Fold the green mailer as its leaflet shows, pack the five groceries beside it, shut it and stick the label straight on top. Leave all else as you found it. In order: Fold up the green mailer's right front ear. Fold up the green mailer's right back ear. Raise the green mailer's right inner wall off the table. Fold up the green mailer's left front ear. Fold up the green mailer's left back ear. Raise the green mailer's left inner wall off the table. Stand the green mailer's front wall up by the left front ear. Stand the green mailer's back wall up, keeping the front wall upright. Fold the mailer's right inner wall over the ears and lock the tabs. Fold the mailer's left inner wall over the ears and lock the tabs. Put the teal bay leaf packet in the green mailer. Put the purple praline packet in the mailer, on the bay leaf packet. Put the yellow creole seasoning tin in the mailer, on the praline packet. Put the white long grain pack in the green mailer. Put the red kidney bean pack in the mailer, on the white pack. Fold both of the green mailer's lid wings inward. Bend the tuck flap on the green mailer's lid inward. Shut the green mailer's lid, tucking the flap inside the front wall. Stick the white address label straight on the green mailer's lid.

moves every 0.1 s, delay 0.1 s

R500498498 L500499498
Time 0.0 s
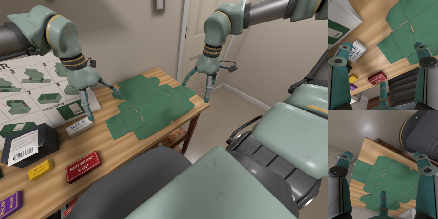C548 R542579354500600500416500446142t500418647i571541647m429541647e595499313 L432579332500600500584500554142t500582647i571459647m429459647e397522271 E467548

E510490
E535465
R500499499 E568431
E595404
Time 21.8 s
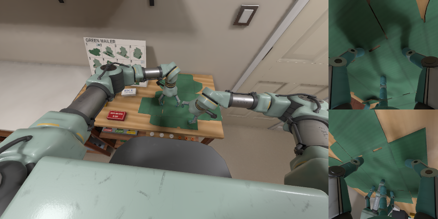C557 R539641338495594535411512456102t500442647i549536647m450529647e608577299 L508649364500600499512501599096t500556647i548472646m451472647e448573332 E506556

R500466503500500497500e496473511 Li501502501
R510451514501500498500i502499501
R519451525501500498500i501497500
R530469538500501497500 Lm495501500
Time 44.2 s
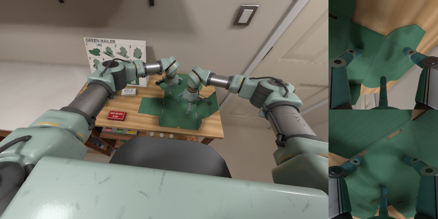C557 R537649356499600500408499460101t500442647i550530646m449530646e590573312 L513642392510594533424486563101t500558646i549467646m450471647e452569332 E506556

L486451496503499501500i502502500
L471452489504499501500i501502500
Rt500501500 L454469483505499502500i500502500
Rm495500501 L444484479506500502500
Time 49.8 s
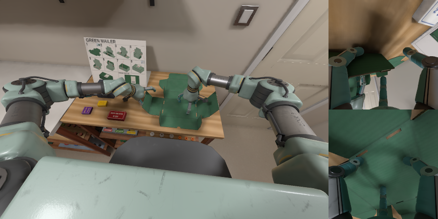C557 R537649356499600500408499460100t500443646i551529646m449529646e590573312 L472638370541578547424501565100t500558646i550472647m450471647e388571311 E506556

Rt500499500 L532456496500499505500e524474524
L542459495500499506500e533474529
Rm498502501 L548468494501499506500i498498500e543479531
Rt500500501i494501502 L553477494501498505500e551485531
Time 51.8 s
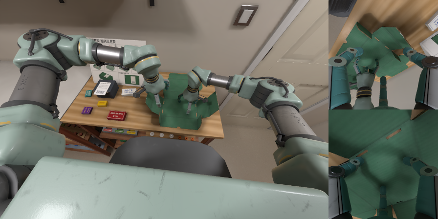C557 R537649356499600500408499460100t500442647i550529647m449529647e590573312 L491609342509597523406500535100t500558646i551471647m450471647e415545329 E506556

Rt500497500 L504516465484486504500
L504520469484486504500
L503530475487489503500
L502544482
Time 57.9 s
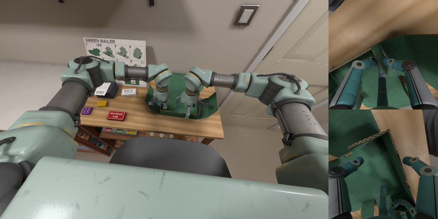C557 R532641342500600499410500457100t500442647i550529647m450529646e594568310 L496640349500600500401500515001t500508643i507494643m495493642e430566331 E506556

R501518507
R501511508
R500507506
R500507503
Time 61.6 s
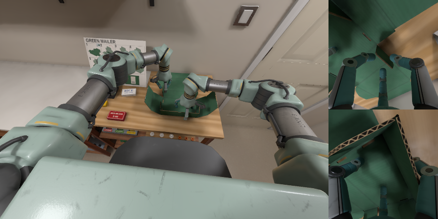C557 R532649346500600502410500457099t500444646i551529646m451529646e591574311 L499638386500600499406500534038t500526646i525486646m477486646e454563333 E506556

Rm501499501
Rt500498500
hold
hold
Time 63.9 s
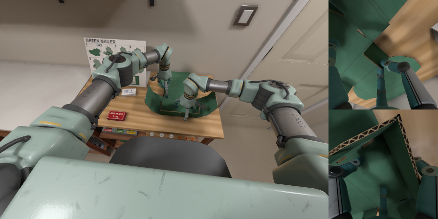C557 R532649346499600502410500457101t500443646i553531646m451529646e591574310 L499638388500600500406500535061t500501644i588449634m495489643e458564332 E506556

L498498496500505500500
L497496494500509500500
L496492487499512500500
L497489479497512500500
L496489471495508500500
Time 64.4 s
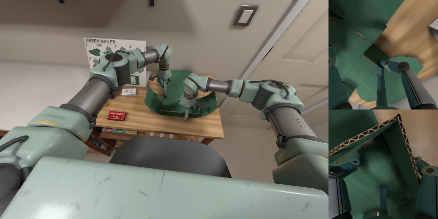C557 R532649346499600502410500457101t500443646i553531646m451529646e591574310 L499637387500600501410500543061t500501644i589449634m494489644e455563333 E506556

L496492465492504501500
L495497463490501501500
L496503464488501501500
L496509467487500502500
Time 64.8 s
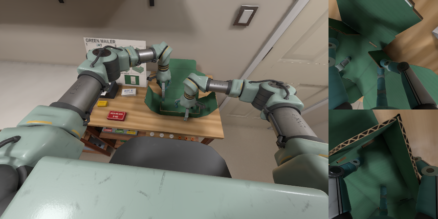C557 R532649346499600502410500457101t500443646i553531646m451529646e592574310 L497633377499600494413502549061t500500644i589449634m493489644e447559334 E506556

L496513471487500502500
L497516475489500502500
R502509498 L497516479492500501500
R502503498 L498516484
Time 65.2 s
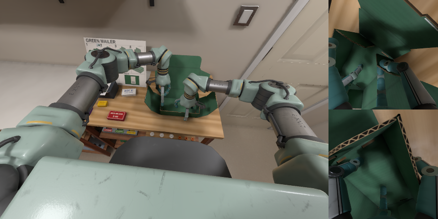C557 R532649346499600502410500457101t500443646i553531646m450529646e591574311 L496636367497598481413507548062t500499643i589449634m493488645e446561334 E506556

R501496499 L498514488499500500500
R499495503498502499500 L499510492
R497496508i497498501m501500501 L498508494
R496497508499502500500 L498506495500501501500
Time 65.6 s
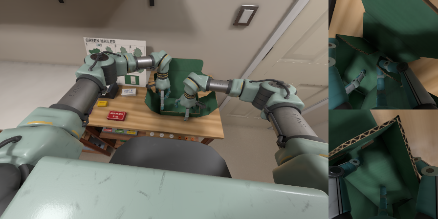C557 R532649345500600501410500457102t500442646i553531646m450529646e591574310 L496639363498598479413508548064t500498642i589449634m493487645e443563333 E506556

Ri496498500 L498506496501501501500
L499506496502500500500
Ri496499501 L499506496504500500500
Ri496499501 L498507496509500500500t500509502i506496495
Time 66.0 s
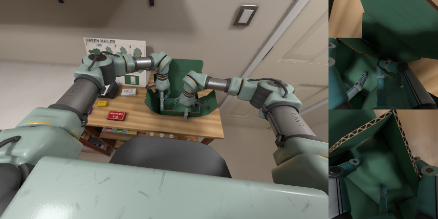C557 R531648347500600500409500458101t500442646i551529646m450529647e590573311 L496640362498598481413507549064t500498642i590448633m493487645e441563333 E506556

L498507496513500499500t500513503
L498507497511500499500t500513502i504497496
Ri497500501 Li505499496
L499504499t500493496i503501498
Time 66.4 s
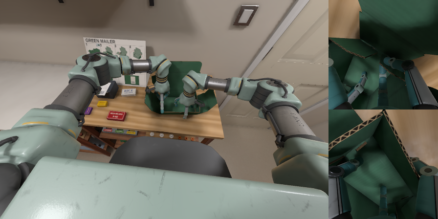C557 R531648347500600500409500459100t500442646i549528647m450529647e589573311 L495641361500600492413503549071t500512645i598442625m495497642e436564333 E506556

L499503499t500488495i500504501m506503496
Ri499500500 L499502498502501500500i496503504
Lt500491496i495502505m506505496
Li494502505m507506495
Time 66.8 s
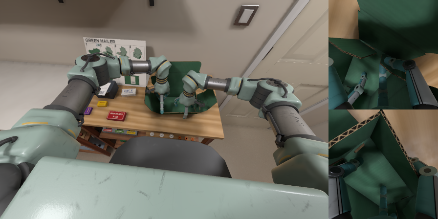C557 R531648347500600500409500459100t500442646i549529647m450529647e589573311 L495641361499600493413503549072t500511645i601443624m496497641e436564332 E506556

L499503499501500500500
R501498499496496500500i500501500 L499502500496500501500
R502497499493492500500 L499502501491499502500i495504505
R503496499490489501500i501501500 L500501501487499502500
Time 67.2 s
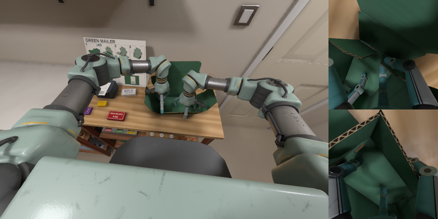C557 R532648347500600499409499458099t500442646i549529647m450529647e589573311 L495641361499600491413504549071t500511645i599442625m496497641e437564332 E506556

R503497498489489501500i502500500 L500501500486499502500i500501500
R502500499 L501500499490499501500i503499498
R501505499496496500500
R500508499i500500499
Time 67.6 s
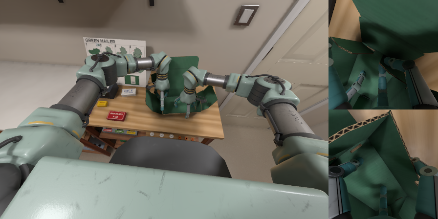C557 R532648347500599487415493447101t500442646i550529647m450529647e587571312 L495641362497597476412509546068t500510645i596445628m497496641e444564332 E506556

R500511498i499499499m499500500 Lm505507496
hold
R501511497i499499500 L500503497
R501510495498501499500t500501501 L500503496
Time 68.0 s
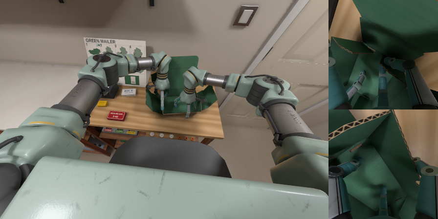C557 R533648348500599488416493447101t500442646i551529646m451529646e586572313 L495641363497597476412509546069t500511645i598444627m497496641e445564333 E506556

R501510491498502499500m498499501 L500503494
R500510485497504499500i499499501 L500502491
R500510479497506500500 L500502488
R500510474496507500500 L500502486
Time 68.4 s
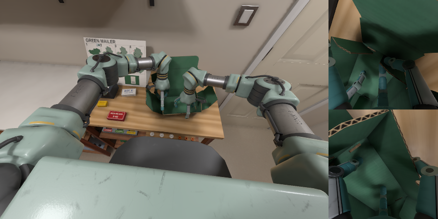C557 R532648347500599489415494448101t500440646i551529646m450528646e588572312 L495641362497597476412509546069t500511645i598444627m497497641e444564333 E506556

R500510472496507500500t500504501i498500500 L500501486
R500510475495506499500i499500500m502503502 L500501488
R500510480495505499500t500506501m503503502 L500502491
R500510485t500506501i501500500
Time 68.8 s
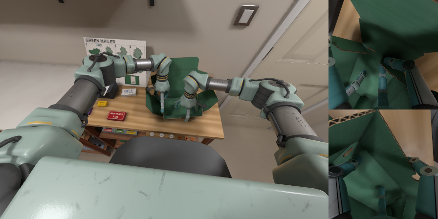C557 R532648340499600490411494455104t500439646i550529647m444526646e591573310 L495641358497597476412509546069t500511645i598444627m497496641e442564333 E506556

Rt500506501m507502502
Rm508502502
Rm510502502
Rm511502502
R501509492t500506501m512502502
R501503496495500500500t500507500m513502501 L500501497
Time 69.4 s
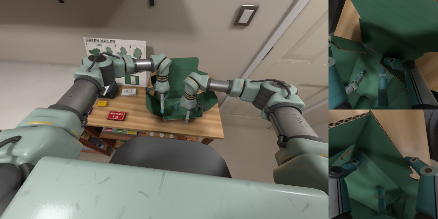C557 R532648339498600490410494457104t500440647i550528647m443527646e592574310 L495641357497597475412509546069t500511645i598444627m497496641e441564333 E506556

R500497497m514503501 L500500497
R496496486m514503501
R493496474m510502501
R493496471t500497500m499500500
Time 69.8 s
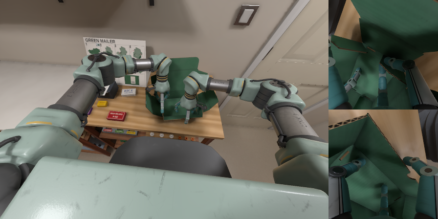C557 R531647336498599487410493457094t500447647i550528647m456531647e592573310 L495641357497597475412509546069t500511645i598444627m497496641e441564332 E506556

R496497476t500495500m493498499e503499499
R498499482t500495500m492498499
R498500485 L499501498
R498500486
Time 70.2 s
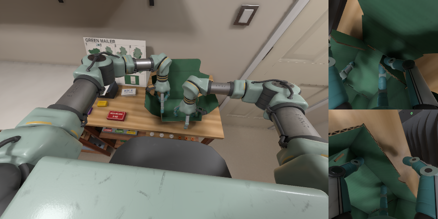C557 R530646329499599487410493457099t500442647i550528647m451529647e593573309 L495640357497597475412509546069t500510645i598444627m498496641e441564333 E506556

R498500486t500499499
R499500490
R500500497
R503500514t500501500 L499504498
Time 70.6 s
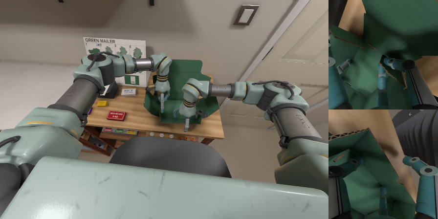C557 R529646325499599486410493457102t500440646i550528647m449529646e594573309 L495640357497597475412509546069t500510644i598444627m498496641e441564333 E506556

R506500529 L499506498
R505499529 L499506499
R502500518 L498506499
R500504506
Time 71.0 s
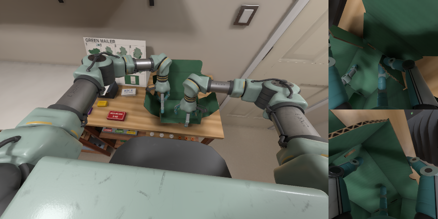C557 R531647333498599486410492457101t500441646i551529647m449529647e593573310 L495640357497597475412509546069t500509644i598444627m498495640e441564333 E506556

R500507502i499500500
R500509500
R501510500i496499500
hold
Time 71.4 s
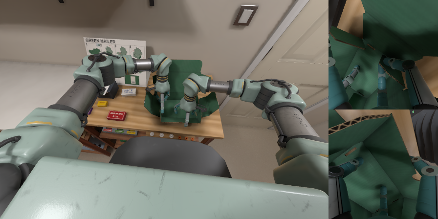C557 R531648334498599487410492457102t500442646i553530646m450529646e592573311 L495641358497597476412509546069t500509644i598444627m498495641e441564333 E506556

R501510499t500501501i495499501
Ri495499501m499499501
Ri494498501
hold
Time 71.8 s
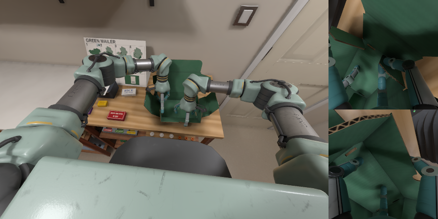C557 R531648335498599488410493457102t500442646i553530646m451530646e592573311 L495641358497597476412509546069t500509644i598444627m498495641e442564334 E506556

Ri491495500
Ri484491500
hold
Ri487493501m498499501
hold
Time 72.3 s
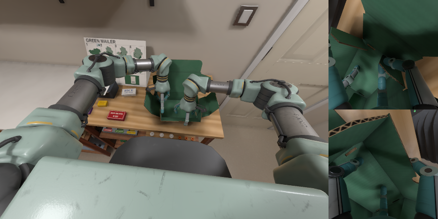C557 R531648335498599488410493457096t500442646i545526646m451530646e592573311 L495641358497597476412509546069t500509644i598444627m498495641e442564334 E506556

hold
hold
hold
hold
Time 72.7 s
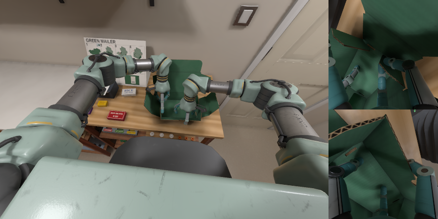C557 R531648335498599488410494457093t500442646i541523646m451530646e592573311 L495641358497597476412509546069t500509644i598444627m498495641e442564334 E506556

hold
R503508505491496500500
R505507510484493501500
R505506512479493501500
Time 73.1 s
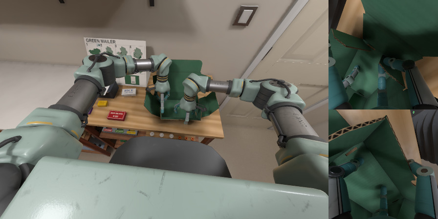C557 R531648336499599484411492456092t500443646i540524646m451531646e592573311 L495641358497597476412509546069t500509644i598444627m498495641e442564334 E506556

R503506510478495502500
R502506508479497502500i495496500
R501507507481498502500i492495499
R500507505487499502500i491495499
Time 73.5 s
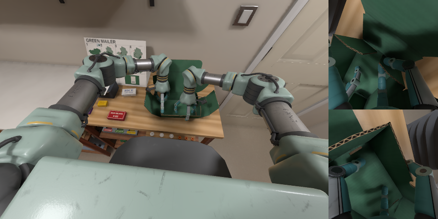C557 R532646338499592461412481456088t500447646i537522647m452533646e583571316 L495641358497597476412509546069t500509644i598444627m498495641e442564334 E506556

Ri491495499
Ri491495499
Ri491495498
hold
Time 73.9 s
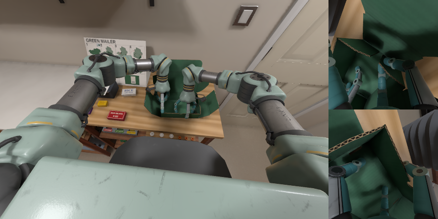C557 R532646339499589454412477458082t500447646i530518646m452533646e578571317 L495641358497597476412509546069t500509644i598444627m498495641e442564334 E506556

hold
hold
R501509501499498502500 L498504498504497500500
L497504496510493499500
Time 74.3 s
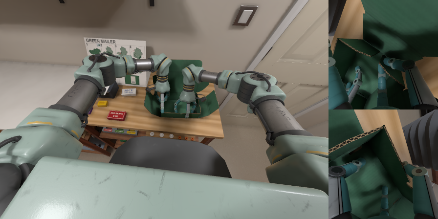C557 R532646339499589454412477458080t500447646i528517645m452533646e578571317 L495641358497597476412509546069t500509644i598444627m498495641e442564334 E506556

L497504495515493499500
L498503496515496499500
L500503497510499499500
L500502498
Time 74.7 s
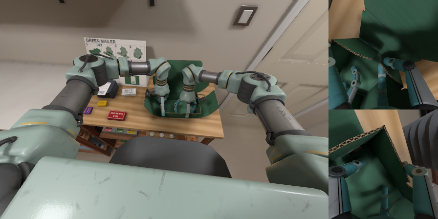C557 R532646338499589454412477458080t500447646i528517645m452533646e578571317 L495641357499600493409502541069t500509644i598444626m498495641e435564333 E506556

Li497501502
hold
Li495501503
Li496500503
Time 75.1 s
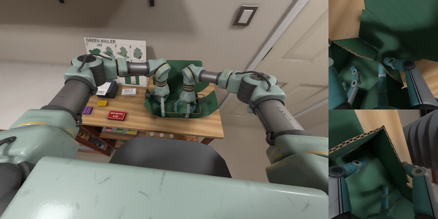C557 R532646338499589454412477458080t500447646i527516645m452533646e578571317 L495641357500600495409502541068t500510644i596445628m498496641e433564333 E506556

Li498499501m505507496
Li501498499
Li493505507
Li488508511
hold
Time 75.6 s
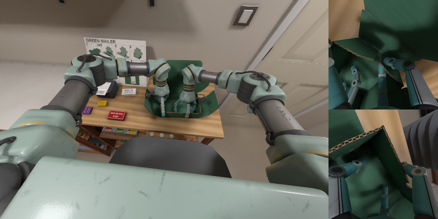C557 R532646339499589454412477457079t500447646i526516645m453533646e578571317 L495641357500600494409502541067t500510644i595445629m498496641e433564333 E506556

Ri495497499 Li491505508
Ri493496498 Li493504506
Ri491495497 Li494503505
Ri490495496 Li495503505
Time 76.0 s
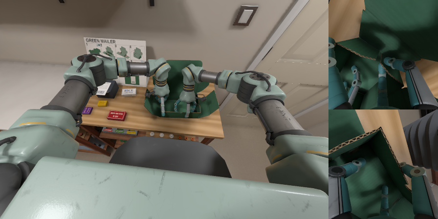C557 R532646339499589454412477457077t500447646i524515645m453533647e578571317 L495641357500600494409503541065t500510645i592446632m498496641e433564333 E506556

Ri490494496
hold
hold
R499502494504499502500t500506500i505502502m503493500
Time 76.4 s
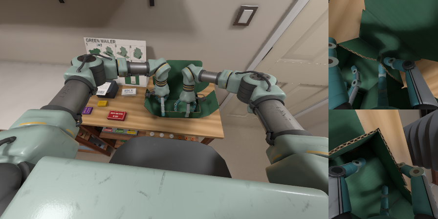C557 R532646339499589454413477457076t500447646i523513644m453533647e578571317 L495641357500600494409503541064t500510645i591447633m498496641e433564333 E506556

R498494490511499501500t500512500m508490500 L500504499
R498485487516499501500
R498474489520499500500t500512500m510492500
R499466491522500500500t500512500i501501501m510494500
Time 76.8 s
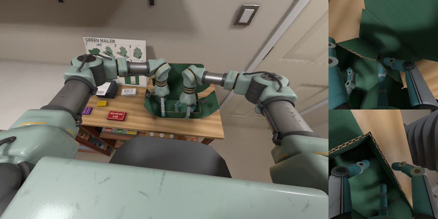C557 R531643335500594467413483453065t500458646i527515646m459524647e584569314 L495641356500600493409503541065t500509644i593447632m499495641e433564331 E506556

R499463493522500500500t500511500m510494500
R500463495520500500500t500511500m510494500
R500465497517500500500t500511500m510494500
R500468503511500500500t500510500m510494500 L499503499
